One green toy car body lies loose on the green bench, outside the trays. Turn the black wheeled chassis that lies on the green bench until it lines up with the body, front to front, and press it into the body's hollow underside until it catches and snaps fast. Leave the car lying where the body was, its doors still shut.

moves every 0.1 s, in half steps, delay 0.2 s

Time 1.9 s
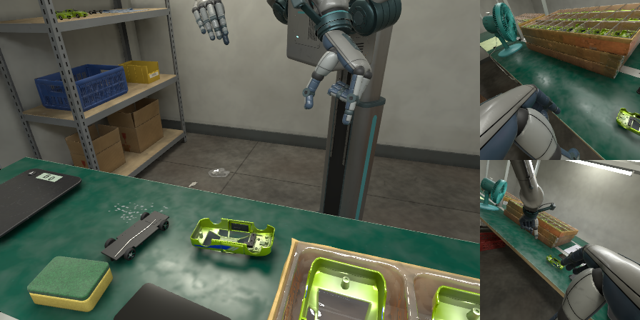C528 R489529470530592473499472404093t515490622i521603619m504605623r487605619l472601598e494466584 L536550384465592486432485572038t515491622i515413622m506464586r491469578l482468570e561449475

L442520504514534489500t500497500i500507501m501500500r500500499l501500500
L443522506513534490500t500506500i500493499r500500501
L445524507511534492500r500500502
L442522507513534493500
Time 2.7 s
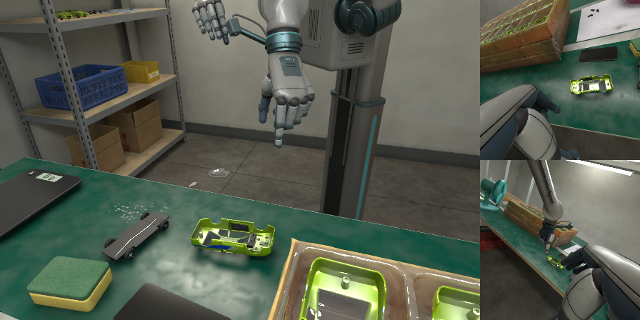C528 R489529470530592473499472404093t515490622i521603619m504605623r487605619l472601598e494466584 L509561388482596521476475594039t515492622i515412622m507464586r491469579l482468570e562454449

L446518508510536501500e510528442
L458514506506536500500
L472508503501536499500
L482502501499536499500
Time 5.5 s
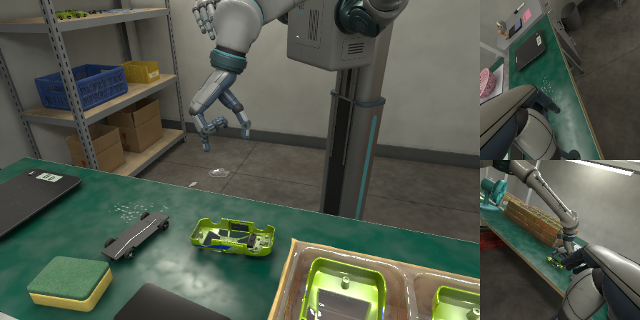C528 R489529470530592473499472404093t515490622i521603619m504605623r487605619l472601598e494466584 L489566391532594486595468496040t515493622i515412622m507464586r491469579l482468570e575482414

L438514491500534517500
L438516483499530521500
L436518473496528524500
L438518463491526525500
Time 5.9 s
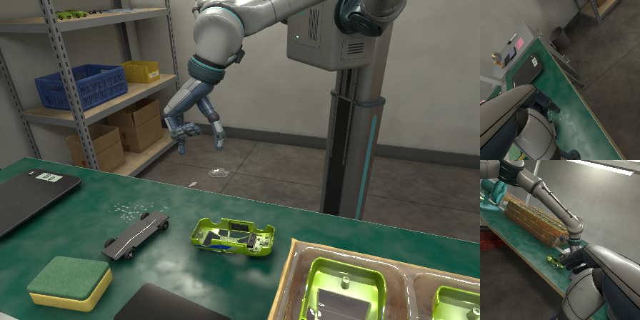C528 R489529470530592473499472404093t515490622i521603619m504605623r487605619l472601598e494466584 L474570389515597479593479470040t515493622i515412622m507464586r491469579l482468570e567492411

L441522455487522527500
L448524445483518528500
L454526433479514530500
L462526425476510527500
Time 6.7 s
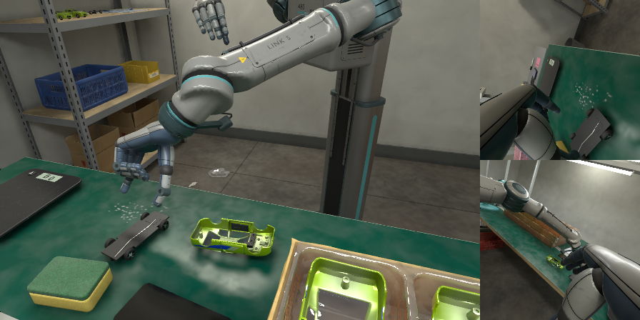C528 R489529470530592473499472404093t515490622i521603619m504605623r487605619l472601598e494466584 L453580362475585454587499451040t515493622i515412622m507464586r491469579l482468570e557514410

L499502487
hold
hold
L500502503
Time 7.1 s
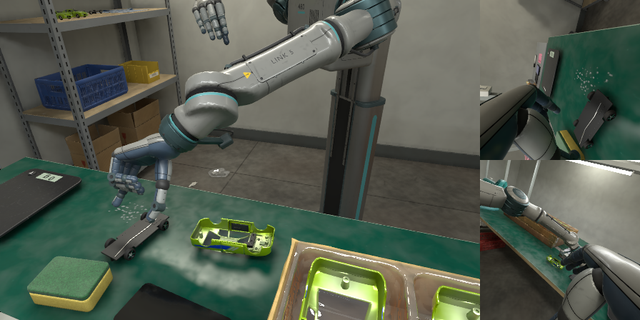C528 R489529470530592473499472404093t515490622i521603619m504605623r487605619l472601598e494466584 L453581358472582450587500451040t515493622i515412622m507464586r491469579l482468570e556516410

L499512504
L497524506
L496538507
L493548507
L494548506
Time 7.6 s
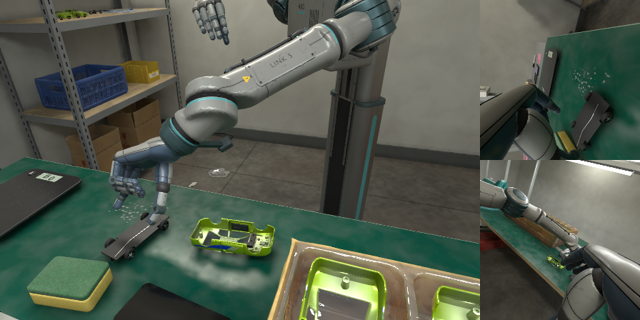C528 R489529470530592473499472404093t515490622i521603619m504605623r487605619l472601598e494466584 L452584359472582450587500451040t515493622i515412622m507464586r491469579l482468570e555519410

L499542501
L500532500
L501524501
L500516500
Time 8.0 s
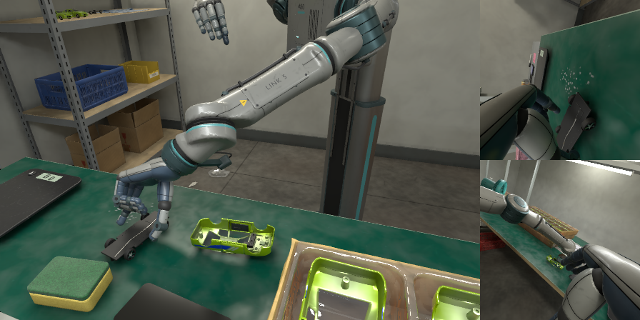C528 R489529470530592473499472404093t515490622i521603619m504605623r487605619l472601598e494466584 L452594360472582450587500451040t515493622i515412622m507464586r491469579l482468570e553524412

L500510500
hold
hold
hold
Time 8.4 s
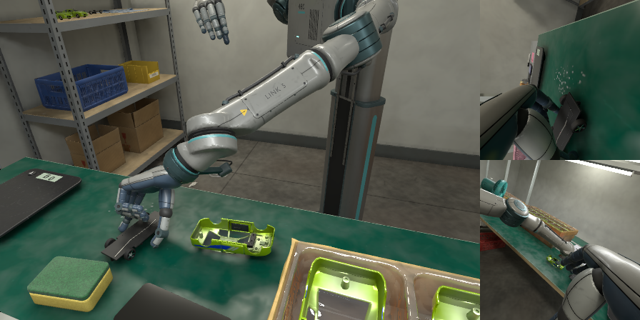C528 R489528470530592473499472404093t515490622i521603619m504605623r487605619l472601598e494466584 L452596360472582450587500451041t514493622i515412622m507464586r491469579l482468570e552526412

L500500497t502488500i500511500
L500494497
L499494499i500507500
L500496500t501502500i500502500r500500499
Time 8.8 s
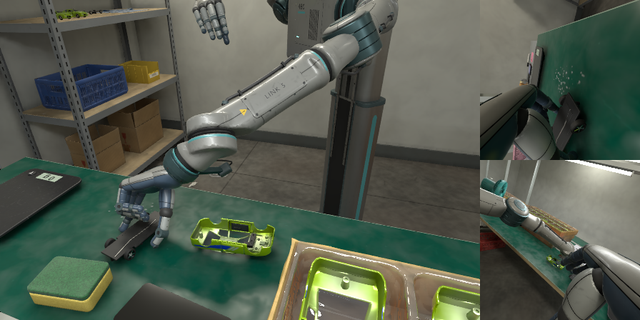C528 R489529470530592473499472404093t515490622i521603619m504605623r487605619l472601598e494466584 L452596360472582450587499451038t514492622i515414623m507464586r491469579l482468570e552525412

Lt500502500i500507500m500501498r500500497l501500498
Lt500501500m500502496r500501496l501501497
Lt500497499i500508500m500502496r500501496l502501496
Lt500494499m500502496r500501496l501501496
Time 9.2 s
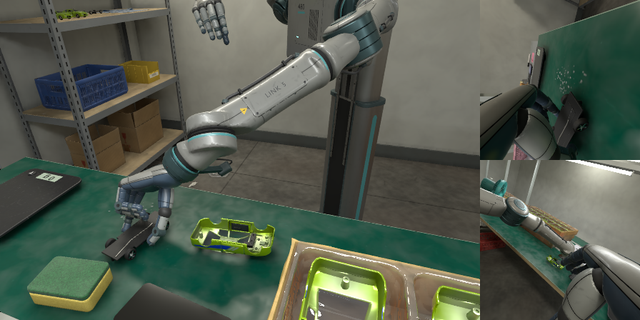C528 R489529470530592473499472404093t515490622i521603619m504605623r487605619l472601598e494466584 L452595360472582450587500451027t515486622i515424623m507464585r491469577l482468569e553525412

Lt500493499i500506500m500502496r500501496l501500497
Li501507499m500501496r500501496l501500497
Lt501495499m500501496r500501496
Lt500497500i500506500m500500497
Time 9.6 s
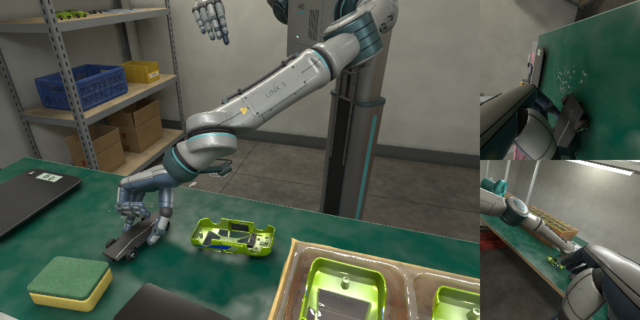C528 R489529470530592473499472404093t515490622i521603619m504605623r487605619l472601598e494466584 L452595359472582450587500451025t515485622i515425623m507466581r492470574l483469565e553525412

Lt500496500i500506500m500500499r500500497
L500498500t500495499i500507499m500500499
L501494501t500496499i501506499
L503488506500504500500t500497500i501504500m500499501
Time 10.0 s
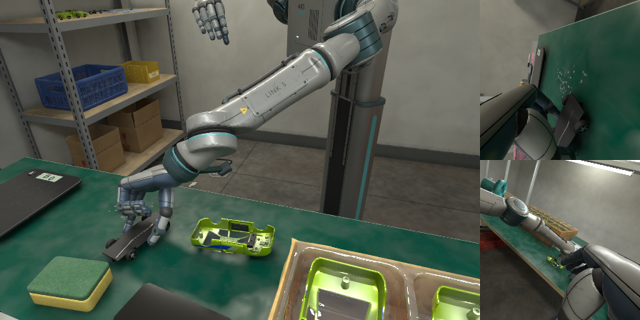C528 R489529470530592473499472404093t515490622i521603619m504605623r487605619l472601598e494466584 L452595359472582450587500451025t515486622i515426623m507467577r492471571l483469562e553525412

L507484513500514500500i501503500m500499502r500499500l500499502
L513484518500524500500t500495499i500506499
L515488524500532500500t500496499i500505499r500500499
L518496527500536500500i500504500r500500499
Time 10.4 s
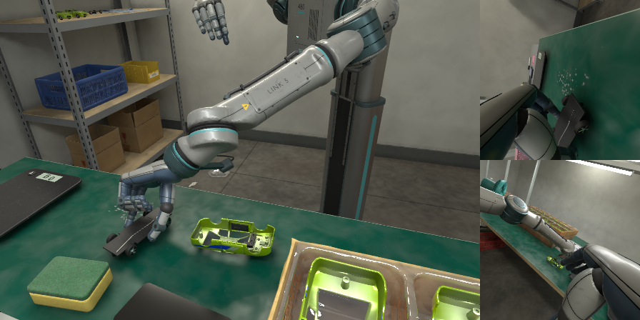C528 R489529470530592473499472404093t515490622i521603619m504605623r487605619l472601598e494466584 L453593362468582452583500444026t515487622i516426623m507466578r492470571l483469563e556523410

L520500528501538499500t500495499i500505500
L517502528501538499500t500494499i501507500m500500499r500500498l501500500
L517508525500534500500t500496499
L513514521500526500500t500497500i501506500
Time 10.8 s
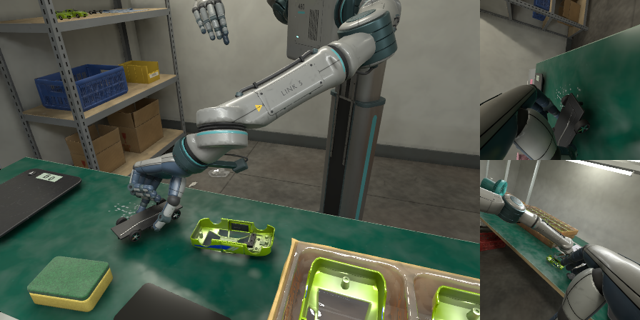C528 R489529470530592473499472404093t515490622i521603619m504605623r487605619l472601598e494466584 L456591368457582462565500424025t515485622i515425623m507466579r492470571l483469563e558525409

L508518511501516499500t500498500i500504500m500500501r500500499l500500502
L503516506501508499500t500499500m500500502r499500501
L500512503i500503500m499500503r499500502l500500503
L500508500t500499500m499499503r499500502l500499504
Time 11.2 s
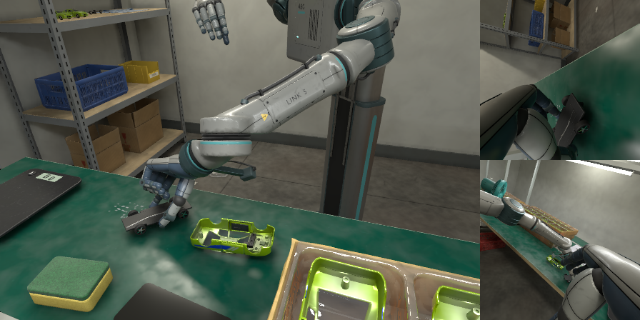C528 R489529470530592473499472404093t515490622i521603619m504605623r487605619l472601598e494466584 L458594372451582470552500414025t515486622i515426623m507466578r492470571l483469563e558527410

Li500502500m500499503r500500502
Lm500499503l500499503
Lr500500501
Lm500499502l500500502
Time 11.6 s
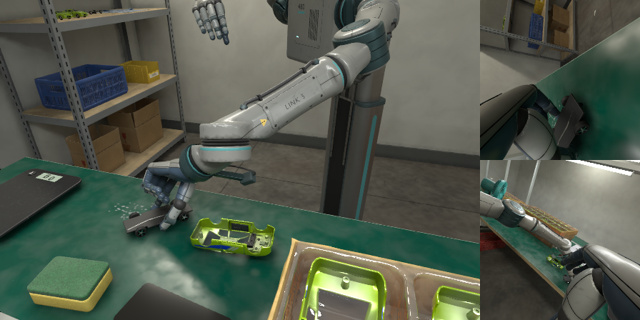C528 R489528470530592473499472404093t515490622i521603619m504605623r487605619l472601598e494466584 L458596372451582471551500414026t515487622i515426623m507465582r491470574l482468566e557528411

Lr500500501
Lt500499500i500501500
Ll501500500
Lt500501500i500499500m500501499r500500499l500500499
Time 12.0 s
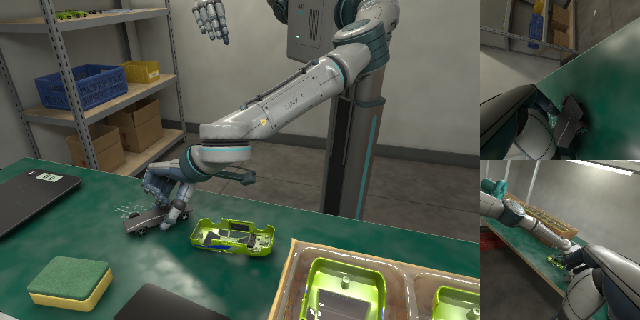C528 R489529470530592473499472404093t515490622i521603619m504605623r487605619l472601598e494466584 L458596372451582471551500414027t515487622i515426623m507464584r491470576l482468568e557528411

Lt500503500i500497500
Lt500506500i500495500
Lt500514499i501482498m500500501r500500501l500499502
Lt500514499i500487499m500499503r500499502
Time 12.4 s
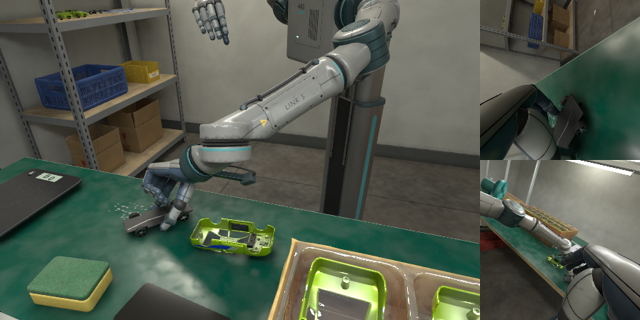C528 R489529470530592473499472404093t515490622i521603619m504605623r487605619l472601598e494466584 L458596372451582471551500414028t515488622i515424623m507465584r492470576l482469567e557528411

Li500492499
Lt500498500l501500502
Lt500491500i500502500
hold
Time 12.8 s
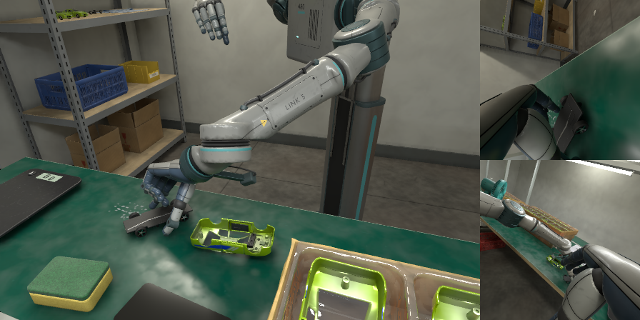C528 R489529470530592473499472404093t515490622i521603619m504605623r487605619l472601598e494466584 L458596372451582471551500414050t515502622i515410622m507464586r492469577l482468569e557529411

hold
hold
hold
L500490500
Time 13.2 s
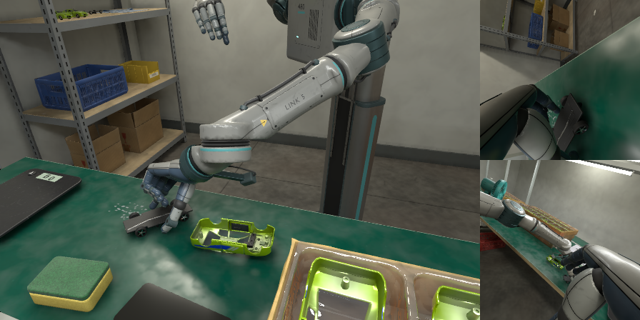C528 R489529470530592473499472404093t515490622i521603619m504605623r487605619l472601598e494466584 L458596372451582471551500414040t515493622i515412622m507464586r492469578l482468570e557529411

L500480500
L500466500
L501456501501498501500e520484489
L500458500507490504500
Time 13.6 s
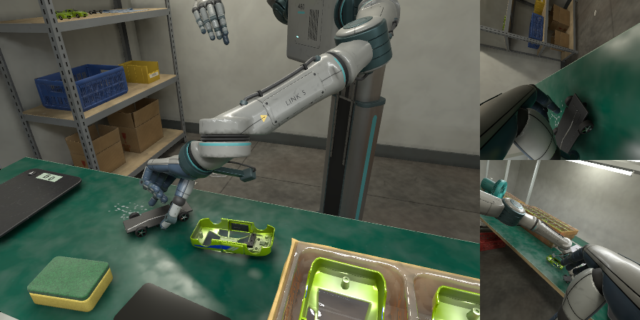C528 R489529470530592473499472404093t515490622i521603619m504605623r487605619l472601598e494466584 L458592372451582471551500414040t515493622i515412622m507464586r492469578l482468570e558526410

L501468499511482506500
L500476500513476507500
L500482500516472510500
L500486500517470511500
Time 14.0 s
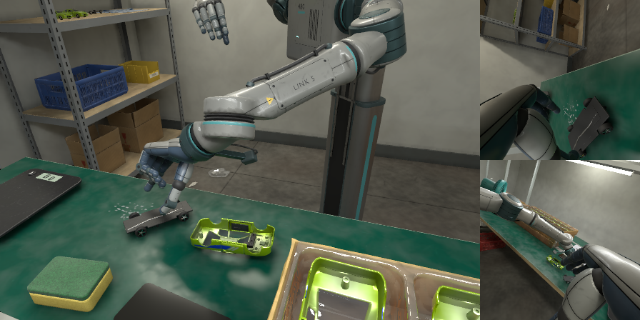C528 R489529470530592473499472404093t515490622i521603619m504605623r487605619l472601598e494466584 L458584372451582470561508421040t515493622i515412622m507464586r492469578l482468570e565523407

L500486500517468511500
L500486500516468510500
L500486500517468509500
L501488501518468510500
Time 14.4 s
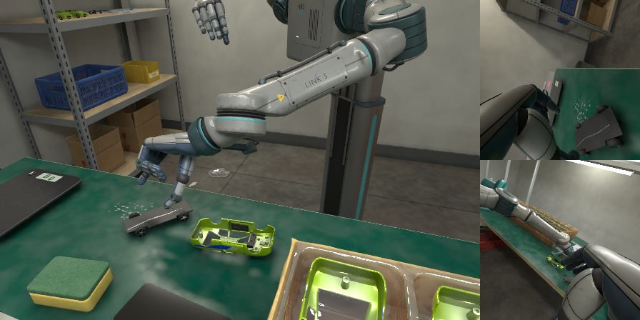C528 R489529470530592473499472404093t515490622i521603619m504605623r487605619l472601598e494466584 L458581372452582469575520437040t515493622i515412622m507464586r492469578l482468570e570522405

L500488500517470511500
L500488500516470510500
L500488500516468510500
L500490500516468510500
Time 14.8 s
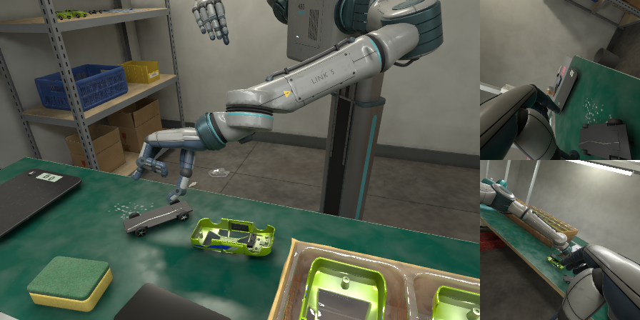C528 R489529470530592473499472404093t515490622i521603619m504605623r487605619l472601598e494466584 L458579372453583468586533461040t515493622i515412622m507464586r492469578l482468570e576520404

L499490501516470510500
L499490501516470510500
L500492500518468510500
L500492500518468510500
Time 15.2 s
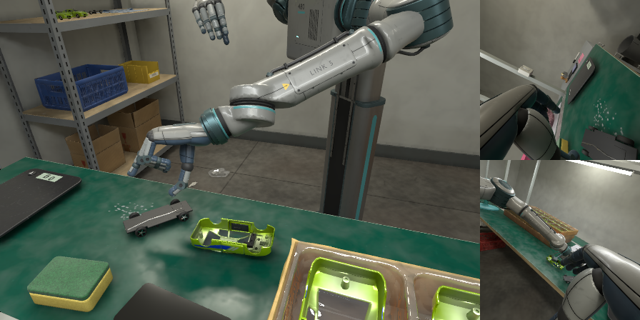C528 R489529470530592473499472404093t515490622i521603619m504605623r487605619l472601598e494466584 L458576372455583467589544490040t515493622i515412622m507464586r492469578l482468570e578513404

L499492499516468510500
L499494499514468509500
L501496499517468509500
L501496499517468509500
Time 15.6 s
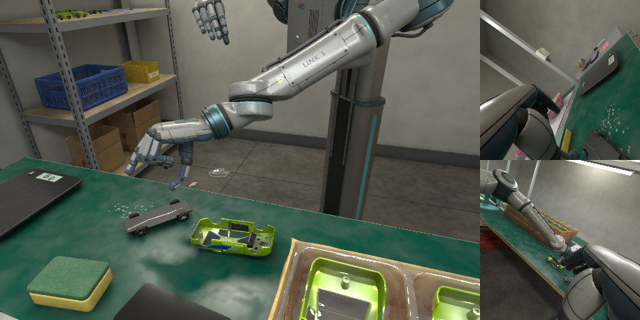C528 R489529470530592473499472404093t515490622i521603619m504605623r487605619l472601598e494466584 L458574372457584467584551518040t515493622i515412622m507464586r492469578l482468570e575506405

L500498500516470510500
L499498501516470510500
L499498501517468509500
L500500500517468509500
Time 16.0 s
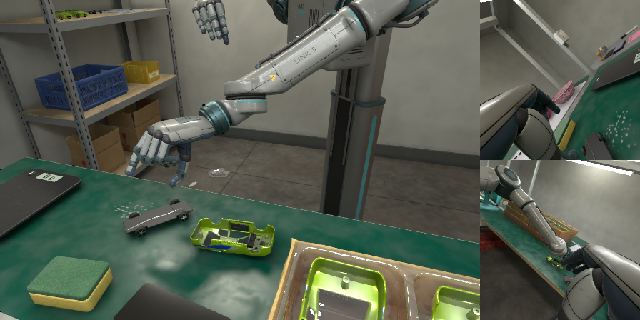C528 R489529470530592473499472404093t515490622i521603619m504605623r487605619l472601598e494466584 L459574372458585468575553541040t515493622i515412622m507464586r492469578l482468570e572503406

L499500501517468509500
L497502500516468510500
L499502499516468510500
L500504500517468509500
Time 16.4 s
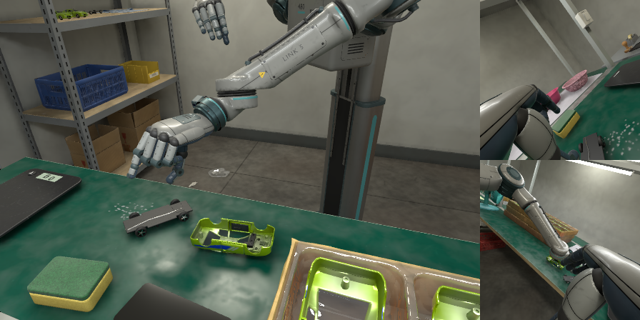C528 R489529470530592473499472404093t515490622i521603619m504605623r487605619l472601598e494466584 L458574372459586469555550566040t515493622i515412622m507464586r492469578l482468570e567501408

L500502500517468509500
L500504500516468510500
L500506500516468510500
L499506499517470509500
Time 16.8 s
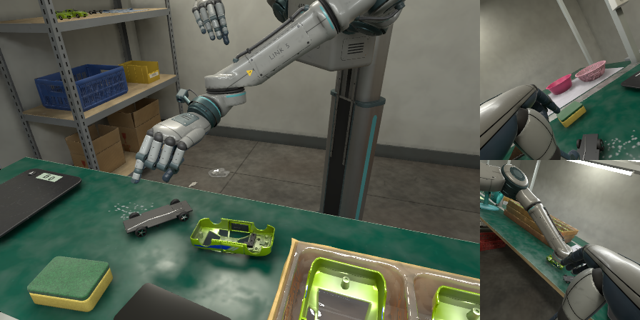C528 R489529470530592473499472404093t515490622i521603619m504605623r487605619l472601598e494466584 L459575372460587470533544584040t515493622i515412622m507464586r492469578l482468570e561500410

L499506499517470509500
L500506500516468510500e479510507
L499508501517468511500
L500510500518468510500
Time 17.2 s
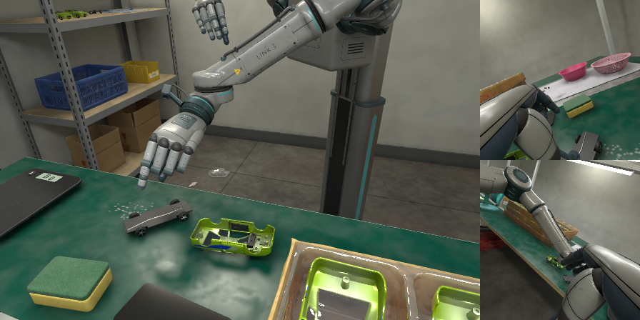C528 R489529470530592473499472404093t515490622i521603619m504605623r487605619l472601598e494466584 L458576372460587471509534593040t515493622i515412622m507464586r492469578l482468570e556502412

L500510500517468509500
L501510499517468509500
L499510499517470509500
L499510499517470509500
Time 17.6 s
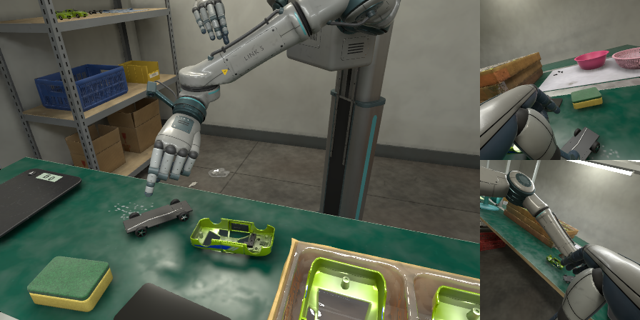C528 R489529470530592473499472404093t515490622i521603619m504605623r487605619l472601598e494466584 L459578372460588473482521596040t515493622i515412622m507464586r492469578l482468570e551504414

L500510500516468510500
L501510499516468510500
L500510500514472509500
L500508500511480506500
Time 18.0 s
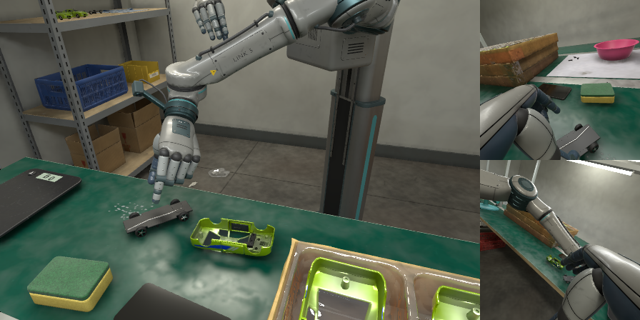C528 R489529470530592473499472404093t515490622i521603619m504605623r487605619l472601598e494466584 L458581371460588475459507591040t515493622i515412622m507464586r492469578l482468570e546506416

L500504500508486503500
hold
L500500500501498501500
hold
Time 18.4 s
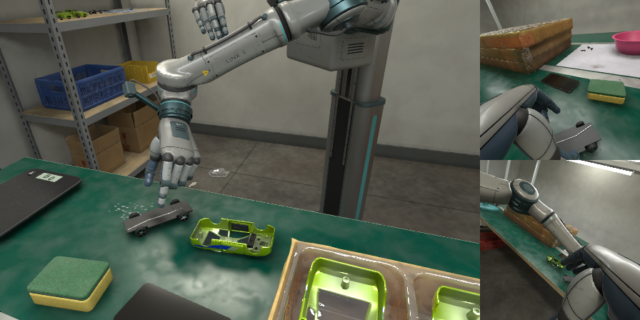C528 R489529470530592473499472404093t515490622i521603619m504605623r487605619l472601598e494466584 L459582371460588476448500586040t515493622i515412622m507464586r492469578l482468570e544508417

hold
L499512499
L499524499500502500500
L497536500500504500500
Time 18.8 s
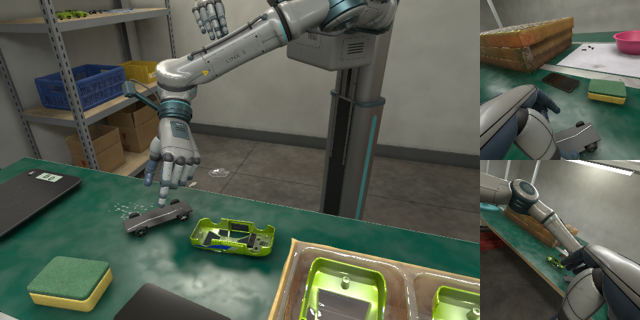C528 R489529470530592473499472404093t515490622i521603619m504605623r487605619l472601598e494466584 L459582371460588476448500585040t515493622i515412622m507464586r492469578l482468570e544508417

L496542499
L497544500
L499538499
L500528500
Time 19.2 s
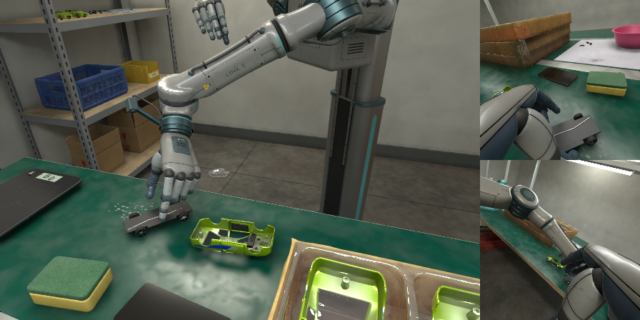C528 R489529470530592473499472404093t515490622i521603619m504605623r487605619l472601598e494466584 L458591371459588477450500586040t515493622i515412622m507464586r492469578l482468570e542513418

L500520500
L500514500
L500510500
hold
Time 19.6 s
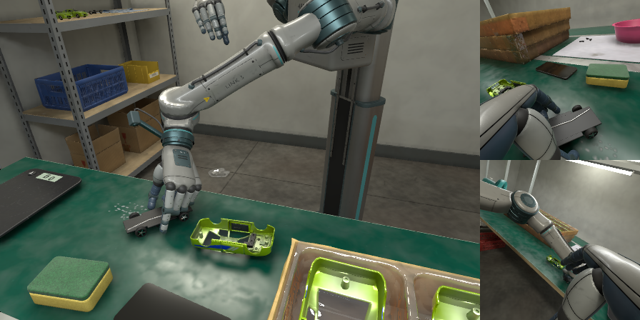C528 R489529470530592473499472404093t515490622i521603619m504605623r487605619l472601598e494466584 L458596371459588477450500586040t515493621i515412622m507464586r492469578l482468570e541516419

L500508500499500499500t499500501
hold
hold
hold
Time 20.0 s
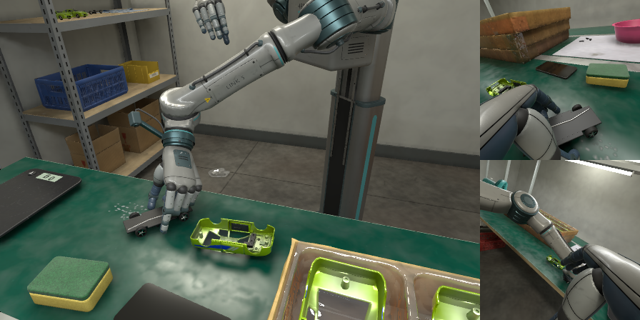C528 R489528470530592473499472404093t515490622i521603619m504605623r487605619l472601598e494466584 L458596371459588477450500587039t516493622i515412622m507464586r492469578l482468570e541516419

hold
L501502499t499491500i500511501
L501496499499502499500t499490500
hold
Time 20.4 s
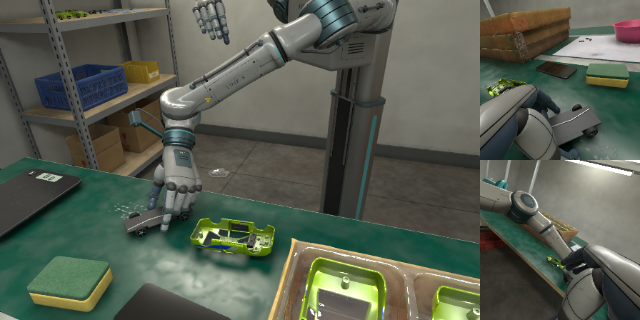C528 R489528470530592473499472404093t515490622i521603619m504605623r487605619l472601598e494466584 L458596371459588477450499587039t516492622i515412622m507464586r492469578l482468570e541516419

Lt500494500
Lt500504500i500503500m500500499r500500499
Lt500503500i500505500m500501496r500501496l501500497
Lt500501499i500507499m500502496l501501496
